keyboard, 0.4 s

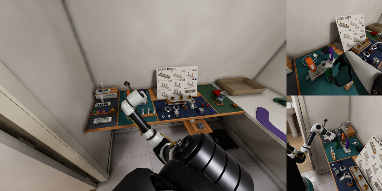R -47 491 544, -40 82 41, 72 0 69, 22, tips 15 21 124, 16 72 125, 6 43 74, -10 40 66, -21 39 59. Base. Head -44 39. Camera 636, 1 64 77, 100 -1 0

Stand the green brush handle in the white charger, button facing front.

> a9 f18 w10 x7 thumb 0 2 0 index 0 -3 0
